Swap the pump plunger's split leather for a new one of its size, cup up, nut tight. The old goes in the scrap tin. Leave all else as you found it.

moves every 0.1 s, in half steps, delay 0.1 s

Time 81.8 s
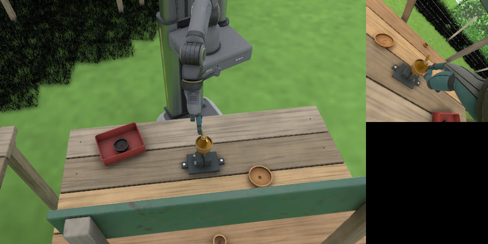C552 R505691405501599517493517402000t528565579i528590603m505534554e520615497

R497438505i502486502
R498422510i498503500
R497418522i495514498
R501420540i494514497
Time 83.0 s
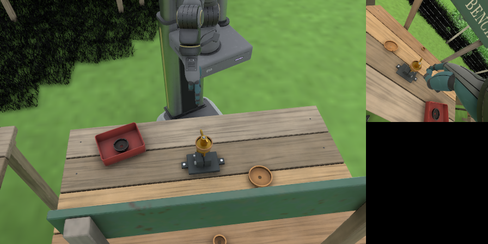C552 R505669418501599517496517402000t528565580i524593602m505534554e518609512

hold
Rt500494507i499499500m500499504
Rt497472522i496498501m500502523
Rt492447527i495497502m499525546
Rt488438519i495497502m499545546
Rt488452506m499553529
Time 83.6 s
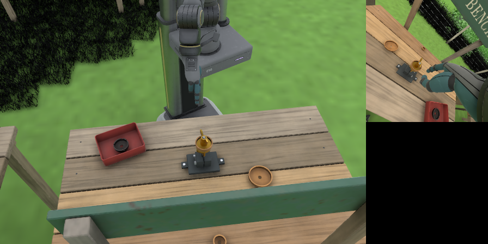C552 R505669418501599517496517402006t526544599i521591603m505534576e518609512

Rt491466496m500538509
Rt495482496m500520500
Ri499500500m500508500
hold
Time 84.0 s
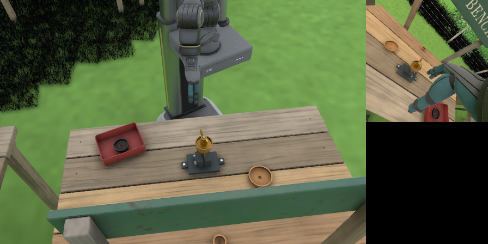C552 R505669418501599517496517402080t514493604i518589604m504586605e518609512

hold
hold
hold
hold
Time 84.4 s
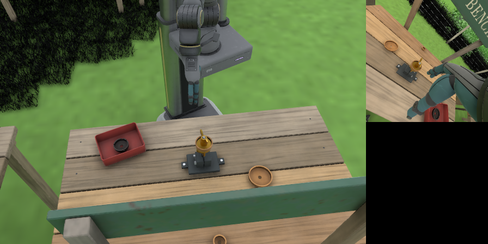C552 R505669418501599517496517402080t513489603i518589604m504590605e518609512

hold
hold
hold
hold
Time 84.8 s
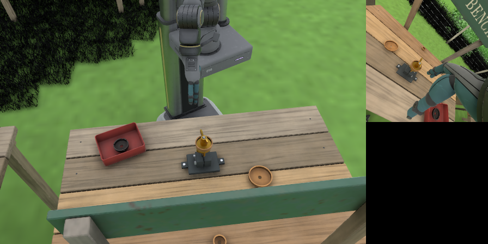C552 R505669418501599517496517402080t513489603i518589604m504590605e518609512

done
